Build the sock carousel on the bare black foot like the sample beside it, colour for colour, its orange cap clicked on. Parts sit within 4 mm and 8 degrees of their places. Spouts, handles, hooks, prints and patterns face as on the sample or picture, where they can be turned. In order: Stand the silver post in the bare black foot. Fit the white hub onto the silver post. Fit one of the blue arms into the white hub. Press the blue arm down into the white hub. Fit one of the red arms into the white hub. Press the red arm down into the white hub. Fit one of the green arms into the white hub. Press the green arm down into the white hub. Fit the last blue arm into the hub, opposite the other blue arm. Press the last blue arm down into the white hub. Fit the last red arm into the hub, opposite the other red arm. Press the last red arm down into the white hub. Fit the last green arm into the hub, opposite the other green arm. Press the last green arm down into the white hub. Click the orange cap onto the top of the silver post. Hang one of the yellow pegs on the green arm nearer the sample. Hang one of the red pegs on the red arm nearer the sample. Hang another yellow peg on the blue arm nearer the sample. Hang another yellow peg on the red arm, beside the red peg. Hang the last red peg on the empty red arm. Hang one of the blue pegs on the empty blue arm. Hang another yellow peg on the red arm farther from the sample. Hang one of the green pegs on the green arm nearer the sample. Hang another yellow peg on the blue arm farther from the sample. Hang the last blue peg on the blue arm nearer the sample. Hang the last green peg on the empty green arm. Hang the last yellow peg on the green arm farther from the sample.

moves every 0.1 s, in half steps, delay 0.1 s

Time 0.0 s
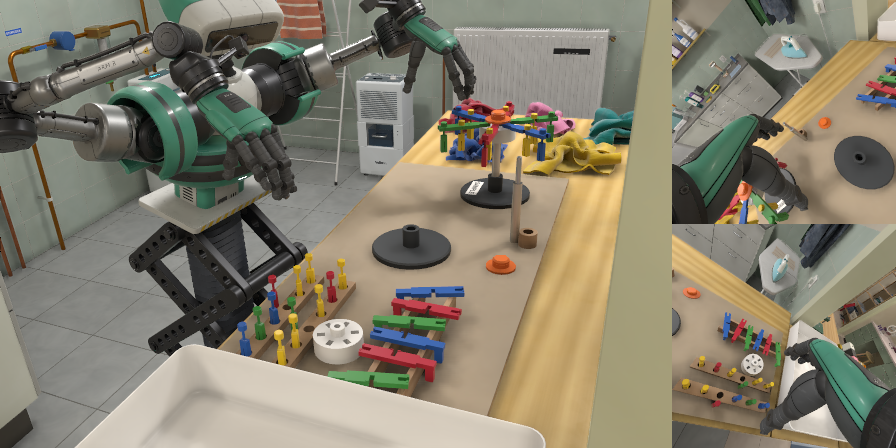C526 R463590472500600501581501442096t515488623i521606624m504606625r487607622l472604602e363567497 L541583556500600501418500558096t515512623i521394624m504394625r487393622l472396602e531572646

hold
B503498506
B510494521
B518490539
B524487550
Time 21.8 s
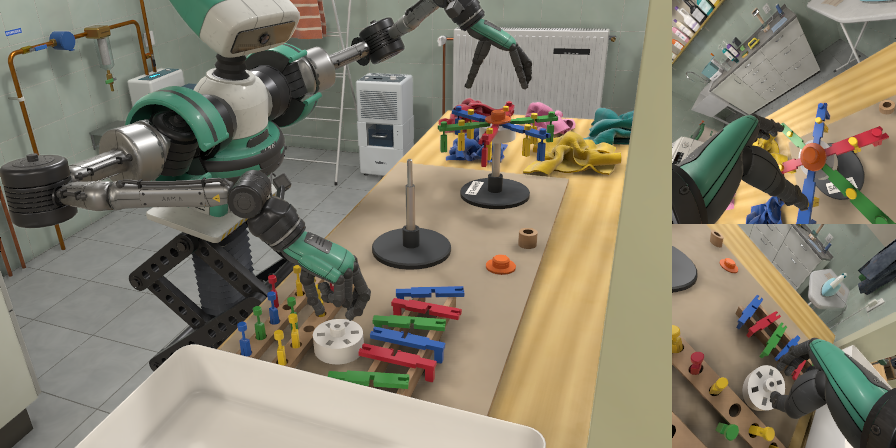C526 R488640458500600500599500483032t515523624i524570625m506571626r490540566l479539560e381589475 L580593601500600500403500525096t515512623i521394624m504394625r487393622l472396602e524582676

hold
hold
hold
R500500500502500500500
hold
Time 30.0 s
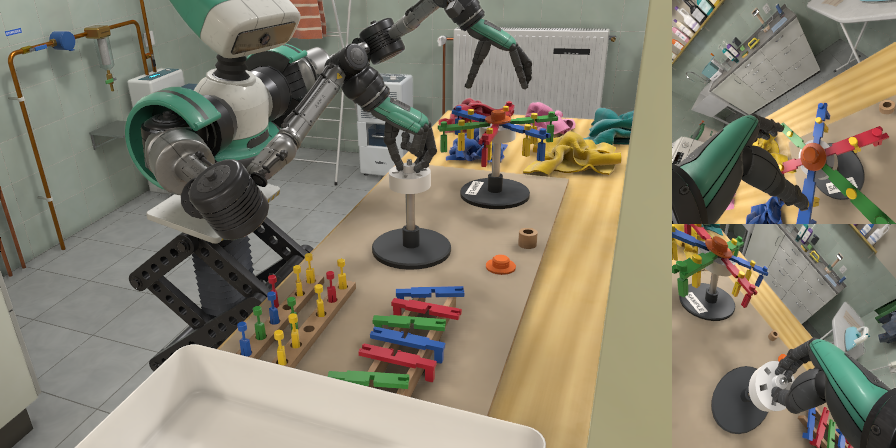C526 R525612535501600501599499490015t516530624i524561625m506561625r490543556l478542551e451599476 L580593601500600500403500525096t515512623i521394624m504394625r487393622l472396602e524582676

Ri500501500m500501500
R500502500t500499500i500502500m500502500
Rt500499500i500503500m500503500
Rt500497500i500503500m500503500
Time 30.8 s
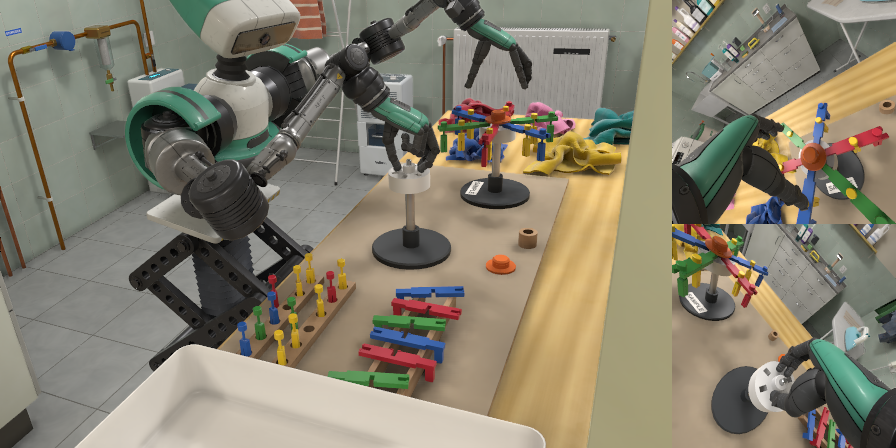C526 R525612535501600501599499490032t515522624i524570625m506570625r490542559l478541553e451599476 L580593601500600500403500525096t515512623i521394624m504394625r487393622l472396602e524582676

R498494500
R498482500r500500502l500500502
R500466500t500502500m500499500r500500502
R500456502t500504500r500500502
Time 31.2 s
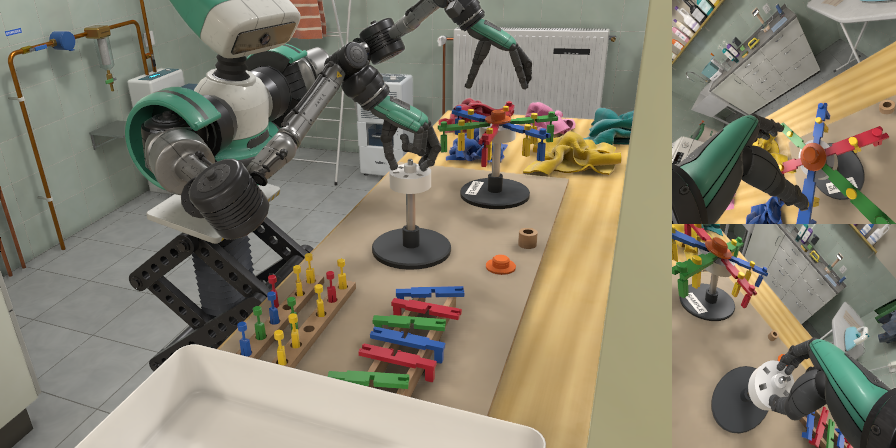C526 R525610535501600501599499490038t515518624i524570625m506573625r490541563l478540557e452597477 L580593601500600500403500525096t515512623i521394624m504394625r487393622l472396602e524582676

R500456502t500504500r500500502l500500502
R500466500m500499500
R500478500l501500501
R500490500r500500501
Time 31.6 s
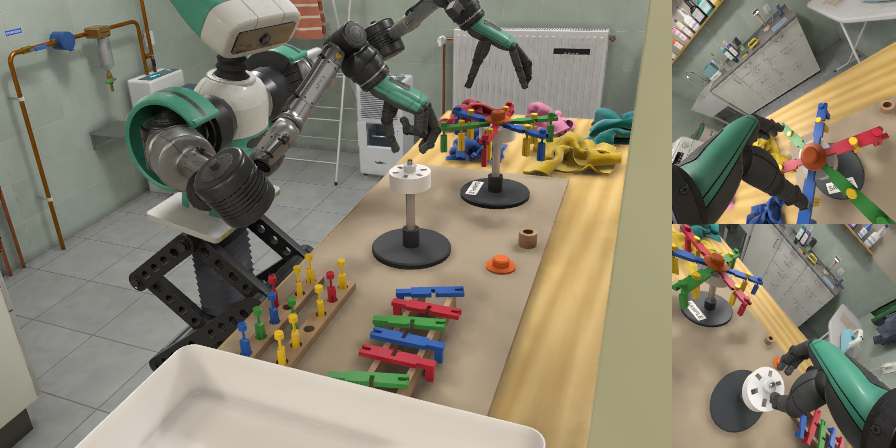C526 R525602535501600501599499490033t515522624i524571625m506571625r490541565l478539559e454594478 L580593601500600500403500525096t515512623i521394624m504394625r487393622l472396602e524582676

hold
hold
Ri500502500
Rt500492501i498511502m499492496
Rt500480502i497523502m499476477
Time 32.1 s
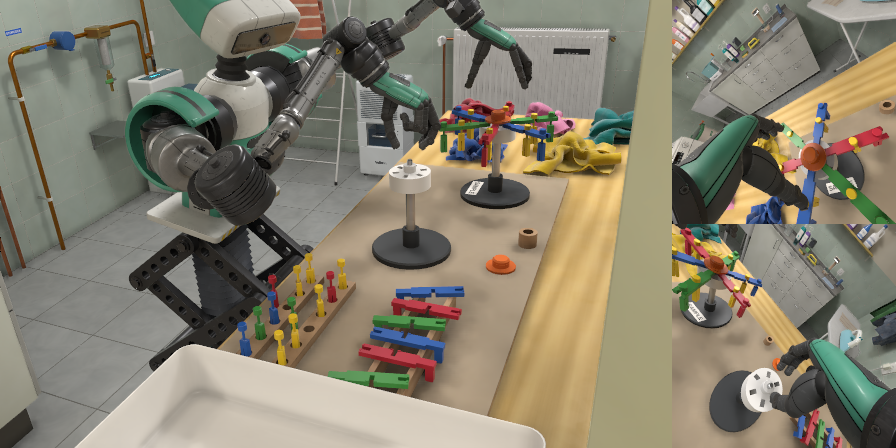C526 R525601535501600501599499490034t515522625i524572625m506570625r490541566l479539559e454593478 L580593601500600500403500525096t515512623i521394624m504394625r487393622l472396602e524582676

Rt500473500i495528499m500476462
Rt500474497i494523496m502486462
Ri494512496m501495477
Rm500498490
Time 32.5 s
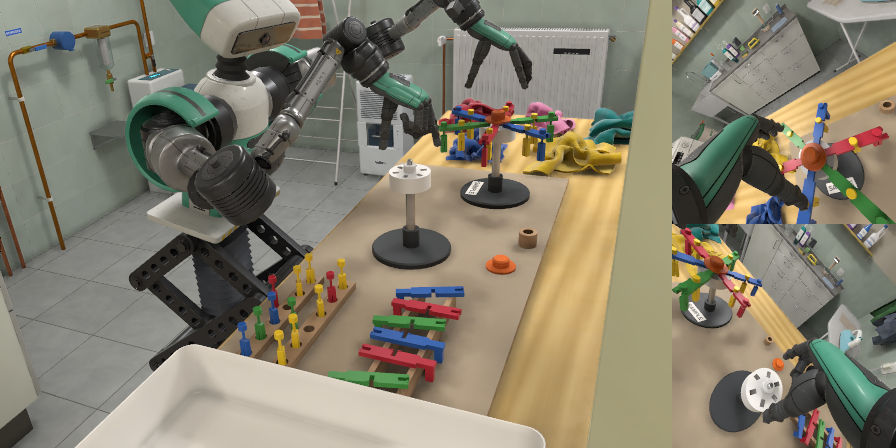C526 R525601535501600501599499490067t515492624i518604625m506545583r490541566l479539559e454594478 L580593601500600500403500525096t515512623i521394624m504394625r487393622l472396602e524582676

Rm500499494
hold
Rt500501501i500494502m500500497
R498504487498496500500t500507501i500486502
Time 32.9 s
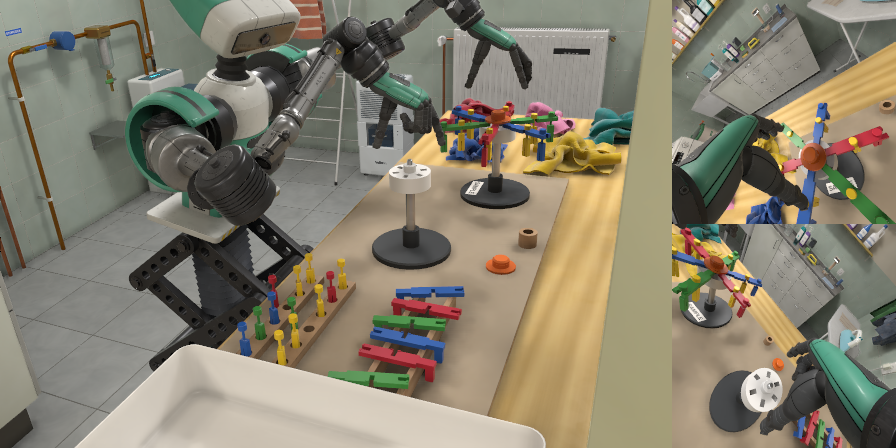C526 R525601535501600501599499490071t515488623i515605623m506543575r490541566l479539559e454594478 L580593601500600500403500525096t515512623i521394624m504394625r487393622l472396602e524582676

R500508471496490501500t500512501i500483501e476502485
R500514449492480500500t500514501i500487500
R500522429490472500500i500489500
R499528416488468500500i500487500
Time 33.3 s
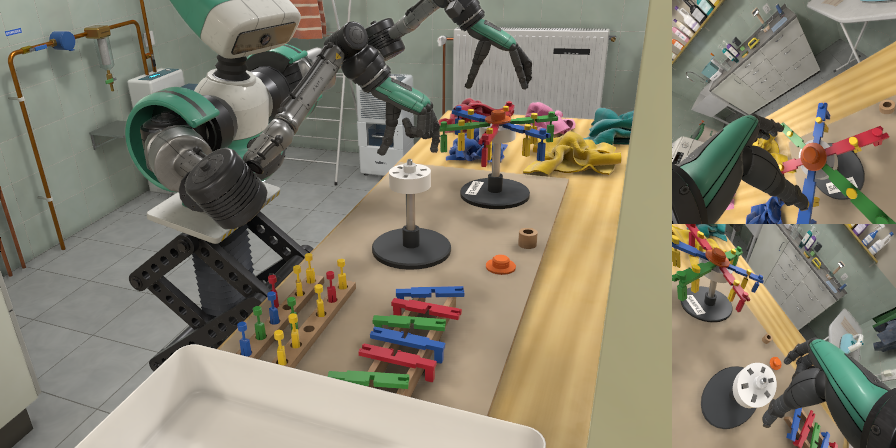C526 R525604527501600496600499501048t515502626i515587625m506543574r490541566l479539559e446596474 L580594601500600500403500525096t515512623i521394624m504394625r487393622l472396602e524582676

R497530412486466497500t500503498i500488500
R498530410486466497500t500508500i500488500
R498530410486466497500t500512500i500489500
R500532410487464495500t500512500i500495500
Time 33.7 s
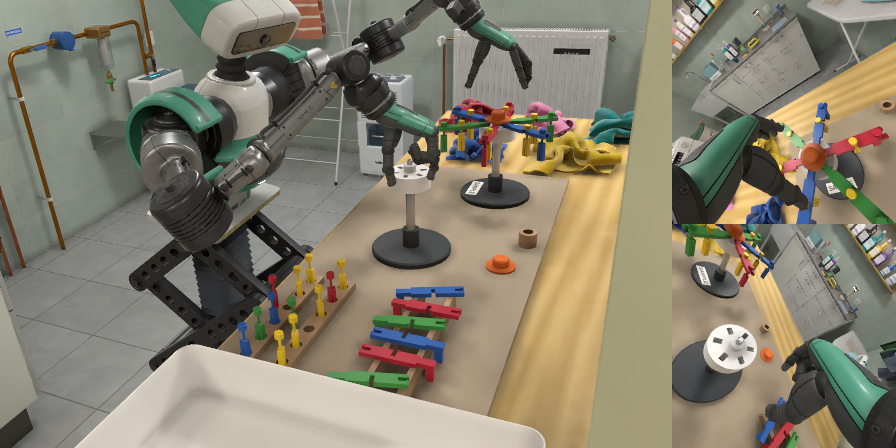C526 R525610507504599487597499526033t515509624i515571625m506543574r490541566l479539559e433601469 L580593601500600500403500525096t515512623i521394624m504394625r487393622l472396602e524582676

R500532410487464495500t500510500i500496500
R498534410487464495500t500510500e455506493
R498534410487464493500t500510500
R495534411487464491500t500503499i500494499r500500499
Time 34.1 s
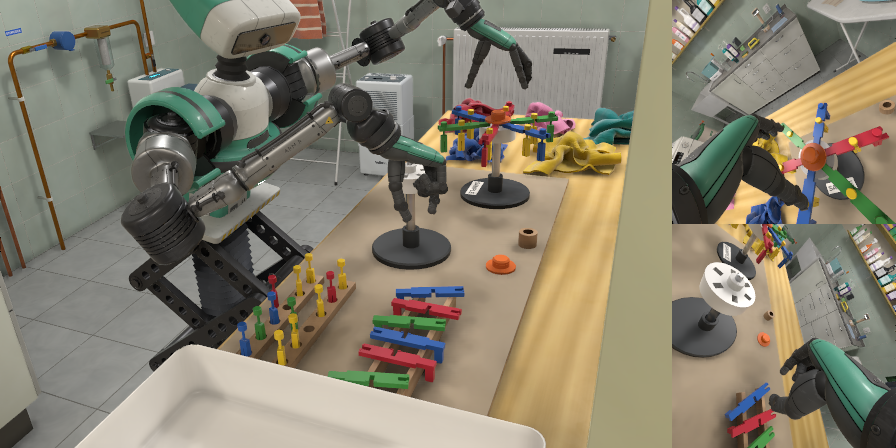C526 R525617488513597480586499551017t515522625i515566626m506543574r490541566l479539559e424603468 L580593601500600500403500525096t515512623i521394624m504394625r487393622l472396602e524582676

R495538411487466491500t500501500i500499500r500499500
R498538410488466489500
R497540412490464490500t500505499i500497499m500500499r500500499
R497542414490464490500t500503500i499501500m500501500r500501500
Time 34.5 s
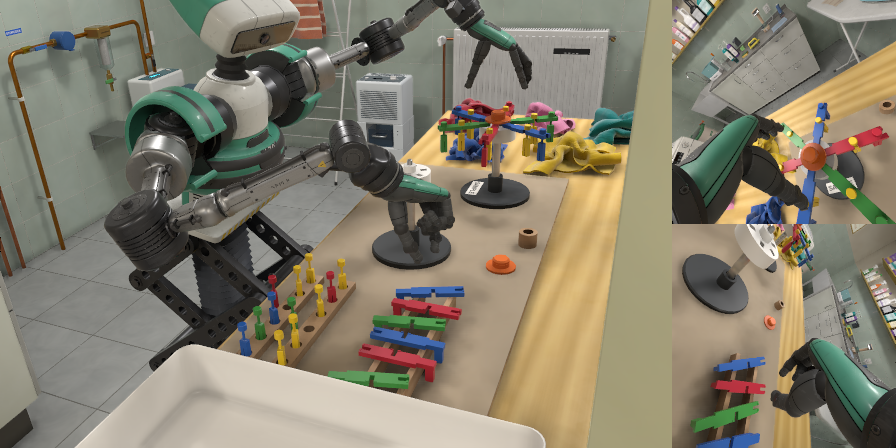C526 R525625468525594477570498571014t515525624i515564625m506543574r490540566l479539559e420606468 L580594601500600500403500525096t515512623i521394624m504394625r487393622l472396602e524582676

R499546416490464490500t500503500i500498500
R497548422490466488500t500499501i500503501m500500501r500500501
R497554434492468488500t500501500
R499548457493478493500
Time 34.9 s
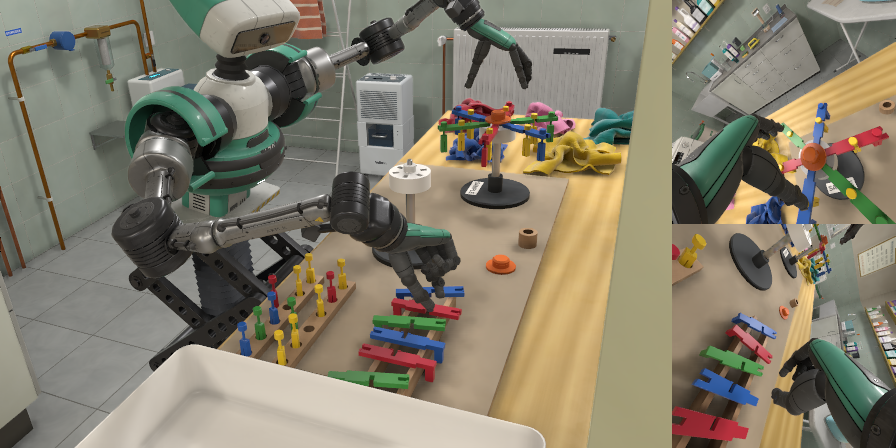C526 R525636450538590480549498587011t515528624i515564626m506544574r490540566l479539559e424610469 L580593601500600500403500525096t515512623i521394624m504394625r487393622l472396602e524582676

R500538482496488497500t500501500
R501520496
hold
R500500502498500500500
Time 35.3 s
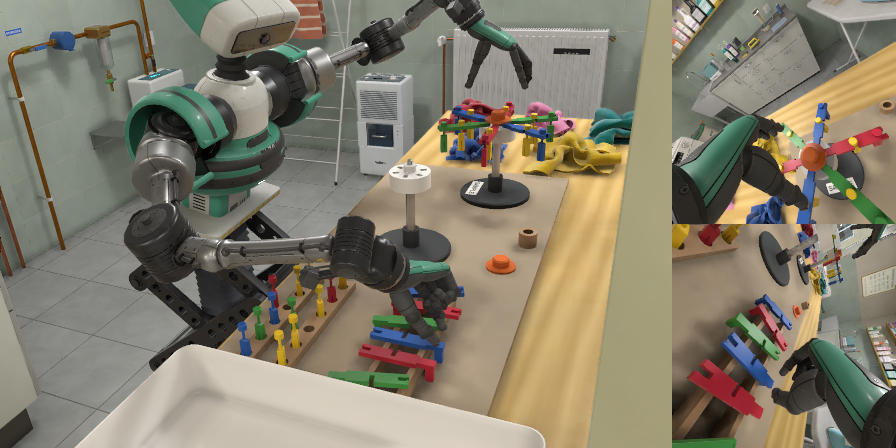C526 R525642446542589482542499591010t515528624i515565626m506543575r490540566l479539559e426612469 L580593601500600500403500525096t515512623i521394624m504394625r487393622l472396602e524582676

hold
hold
hold
hold
R496510497
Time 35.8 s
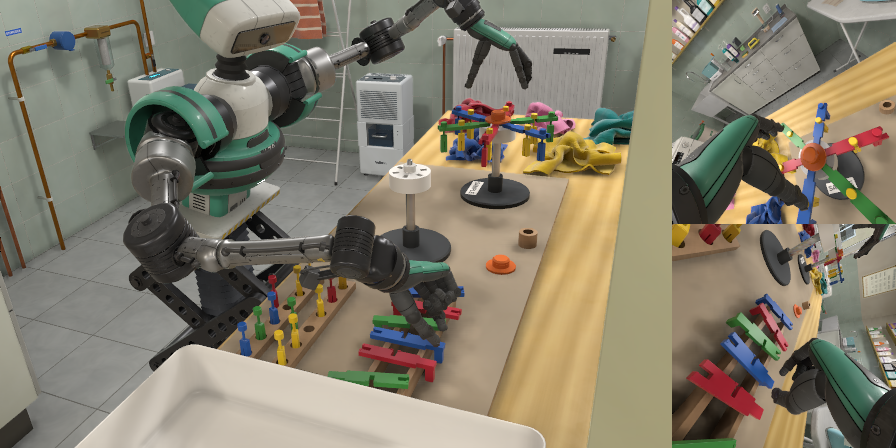C526 R525643447542589481542499591010t515529624i515565626m506543575r490540566l479539559e425612469 L580593601500600500403500525096t515512623i521394624m504394625r487393622l472396602e524582676

R495520495500502500500
R496524497
R500520500e496500499
hold
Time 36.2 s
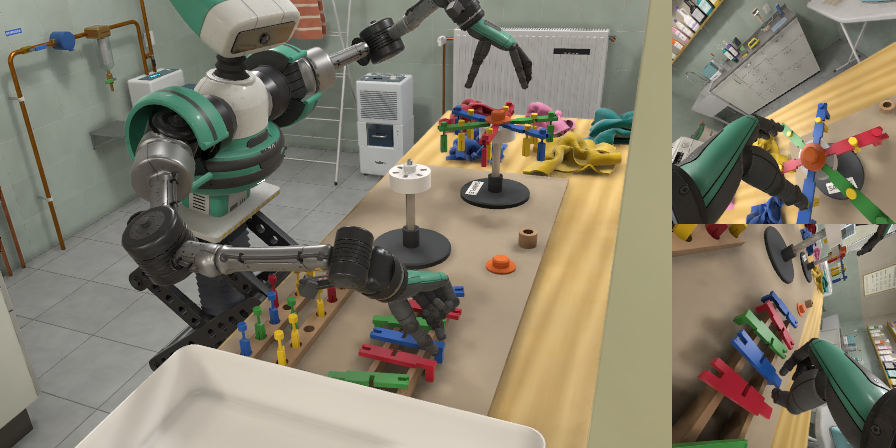C526 R525647446542589481543499590010t515529624i515565626m506543575r490540566l479539559e424613469 L580593601500600500403500525096t515512623i521394624m504394625r487393622l472396602e524582676

R500502500
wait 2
R500498500t500503500i500496500
Rt500505500i500494500
Rt500505500i500493500
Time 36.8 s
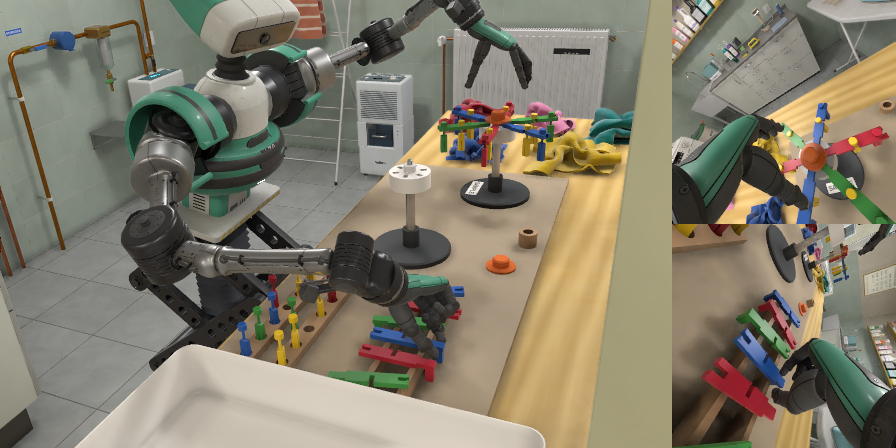C526 R525648446542589481543499590008t515530624i516563626m506543575r490540566l479539559e424612469 L580593601500600500403500525096t515512623i521394624m504394625r487393622l472396602e524582676

Rt500505500i501493500
Rt500505500i501493500
Rt500504499i501495498m500500499r500500499
Rt501508497i502491496m500500497r500500497l500500498
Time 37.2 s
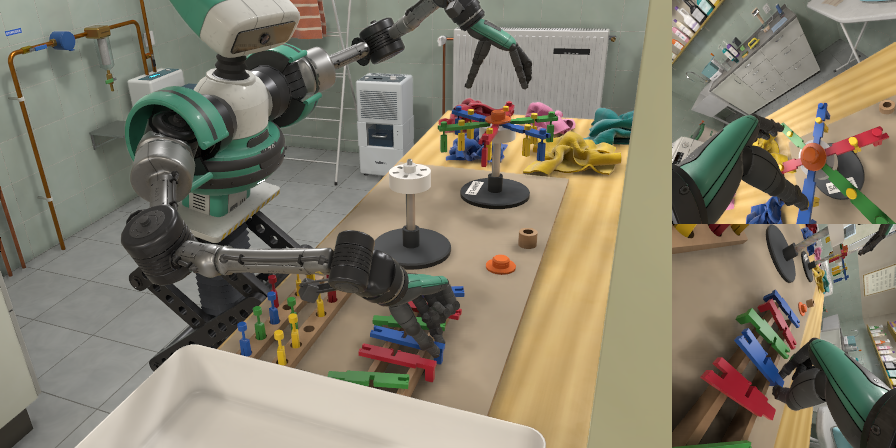C526 R525648446542589481543499590002t515533625i516558627m506543575r490540566l479539559e424612469 L580593601500600500403500525096t515512623i521394624m504394625r487393622l472396602e524582676

Rt501512495i502488494
Ri501489496m500500497r500500497l501500497
Rt501513496i501488496m500500497r500500497
Rm500500497r500500497l501501498
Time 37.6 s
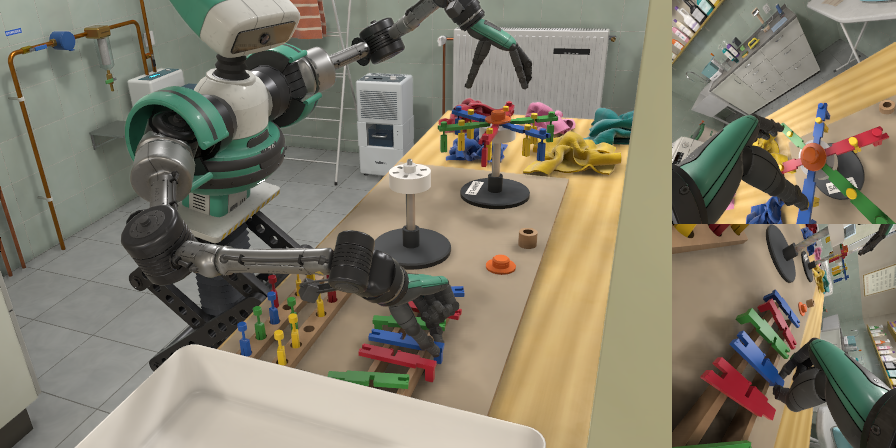C526 R525648446542589481543499590001t515534624i516557625m506544571r490540563l479540557e424612469 L580593601500600500403500525096t515512623i521394624m504394625r487393622l472396602e524582676

Rm500500497r500500497l500500498
hold
R500496500t502512497m500500497r500501497l500500498
R500484500
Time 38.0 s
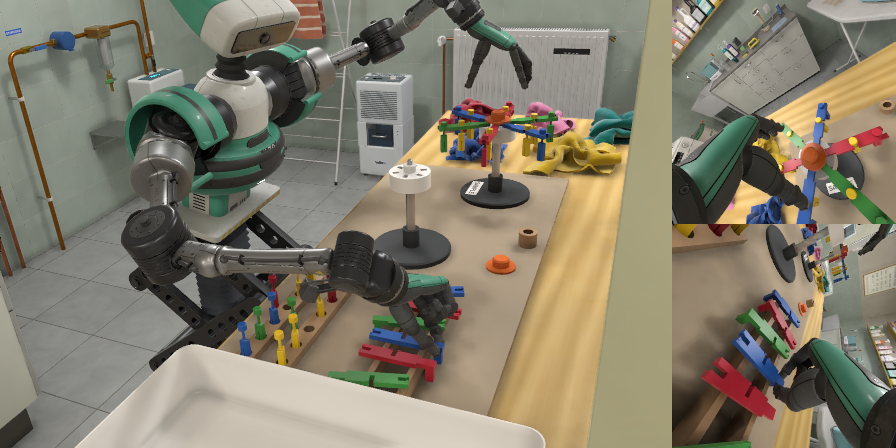C526 R525647446542589481543499590001t515534624i516557626m506544567r490540559l479540554e424612469 L580593601500600500403500525096t515512623i521394624m504394625r487393622l472396602e524582676

R498468502m500500497r500501498l500501498
R495454505500502500500
R492448511m500501497r499501498
R482446529502506502500
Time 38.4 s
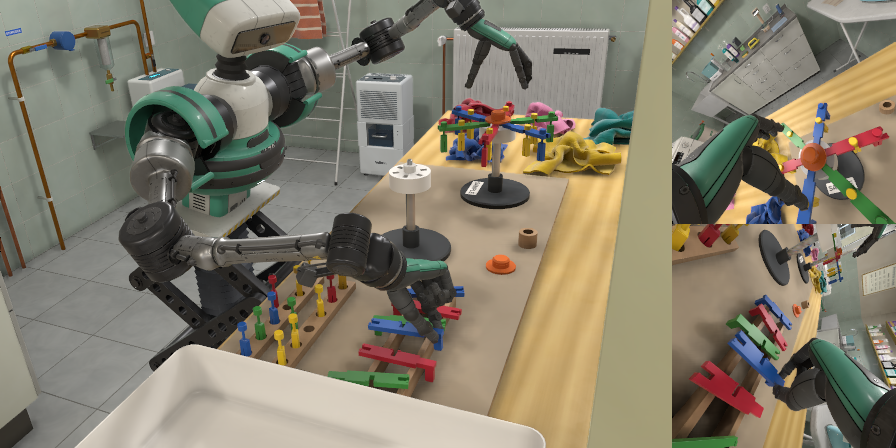C526 R524639447542589480544499590002t515534624i516557626m506544564r490541557l479541552e423610469 L580593601500600500403500525096t515512623i521394624m504394625r487393622l472396602e524582676

R472444549502510502500r499501499l500501499
R466446569502512502500
R463446580502514500500
R466450587502514500500
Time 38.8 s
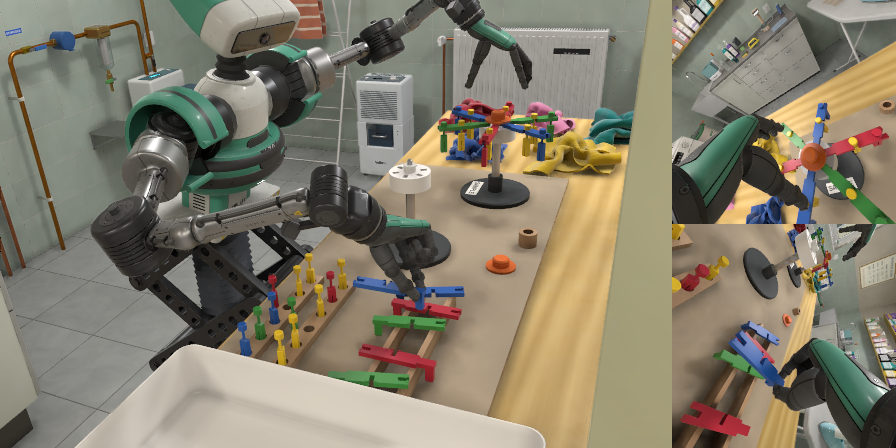C526 R517627461539589477552499586002t515534624i516557626m506545563r490542556l478542551e411606467 L580593601500600500403500525096t515512623i521394624m504394625r487393622l472396602e524582676

R472452590502512502500
R477456591502512502500
R481456592502514500500
R485456595502514500500
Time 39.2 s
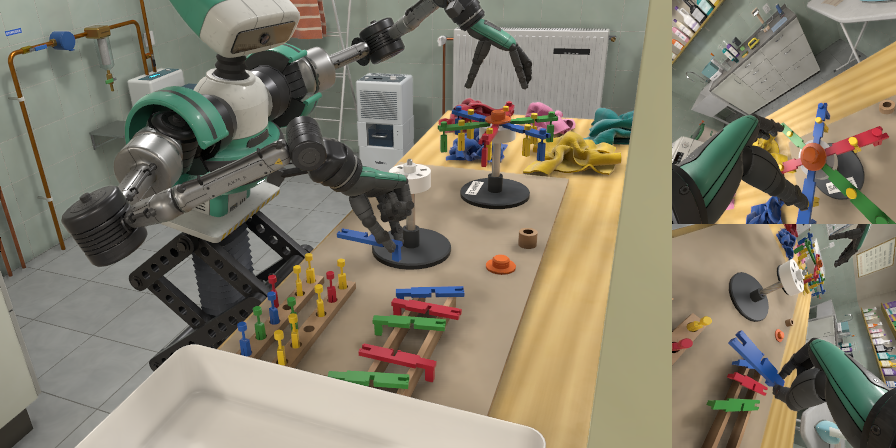C526 R512617480536590474560500580002t515534624i516557626m506545563r490542556l478542551e404601468 L580594601500600500403500525096t515512623i521394624m504394625r487393622l472396602e524582676

R489458596504514503500e515488497
R497460597504514503500
R501462598502512502500
R507464597502512500500
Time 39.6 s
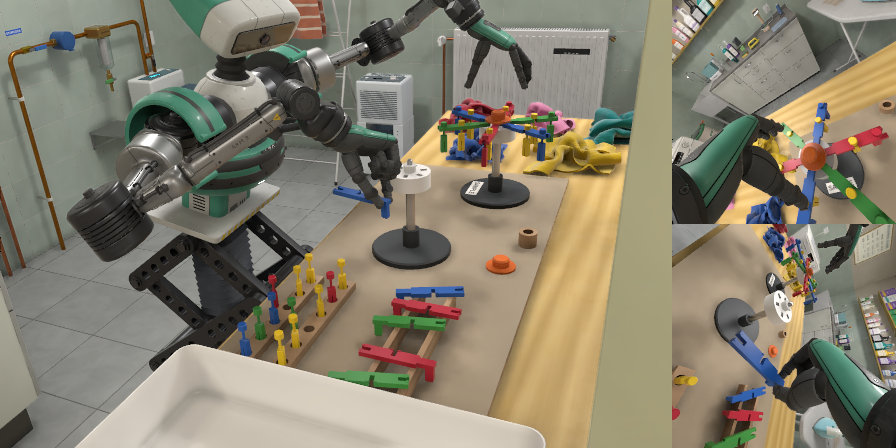C526 R510609501531590471568500574002t515534624i516557626m506545563r490542556l478542551e411600467 L580593601500600500403500525096t515512623i521394624m504394625r487393622l472396602e524582676

R511466598504514501500
R515470599504514501500
R521472598502514500500
R527478597502514500500e607476528
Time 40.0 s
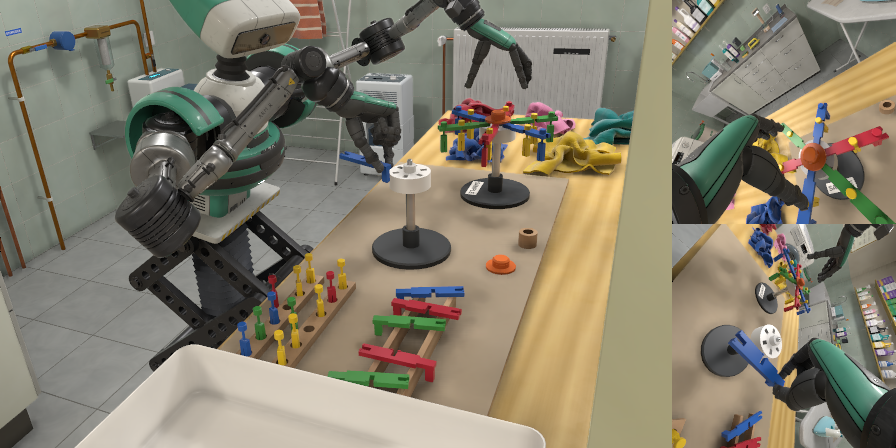C526 R513602522528591470575499566002t515534624i516557626m506545563r490542556l478542551e432599469 L580593601500600500403500525096t515512623i521394624m504394625r487393622l472396602e524582676

R532484594502512502500e601472535
R531496578502510500500
R527508558502508500500
R514520531502506500500
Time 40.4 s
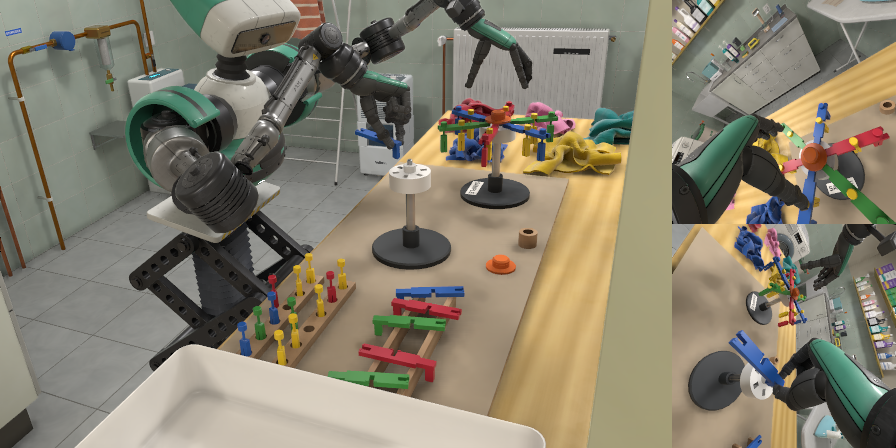C526 R520601539524592468580500560002t515534624i516557626m506545563r490542556l478542551e450594476 L580594601500600500403500525096t515512623i521394624m504394625r487393622l472396602e524582676

R506522511
R500514502
R498504500
hold
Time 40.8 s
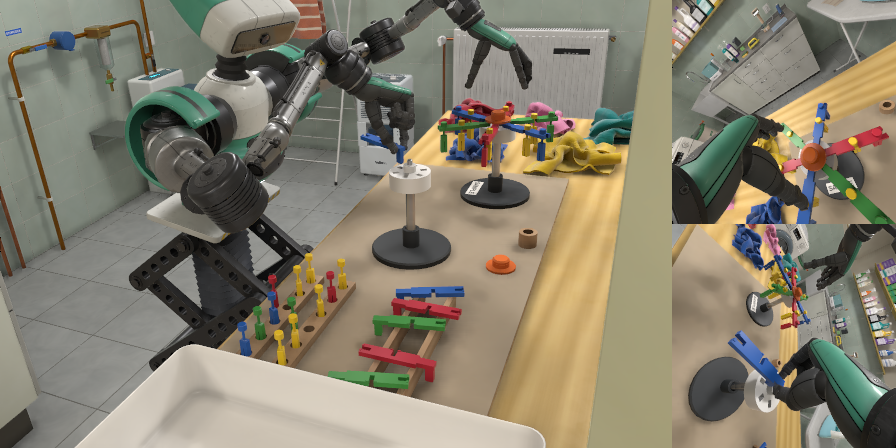C526 R521604541524592468581499559002t515534624i516557626m506545563r490542556l478542551e451596476 L580593600500600500403500525096t515512623i521394624m504394625r487393622l472396602e524582676

hold
hold
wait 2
R502504500502502500500
R504510501506502501500
